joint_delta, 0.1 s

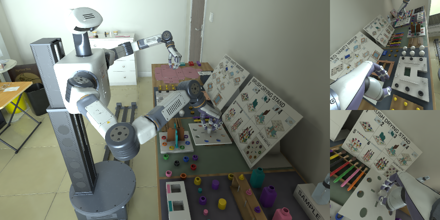R joints 70 55 -59 101 -123 78 -139, 619 -288 152, 1 0 -100, 100 0 1, 16, tips 15 31 124, 23 62 126, 6 62 125, -10 41 57, -21 40 52. L joints 76 72 -60 82 115 -83 -34, 526 407 199, -15 -14 -98, -67 75 0, 21, tips 15 -29 124, 24 -65 125, 7 -65 125, -10 -40 66, -22 -39 59. Torso joints 579. Base. Camera 370 -1020 680, 6 86 -51, 100 -7 -1

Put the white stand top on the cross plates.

R489520500608493542579485t501509497i499495499m500496498r500501499l500500500 Lt500500501i500499500m500500500r500500500l501500499
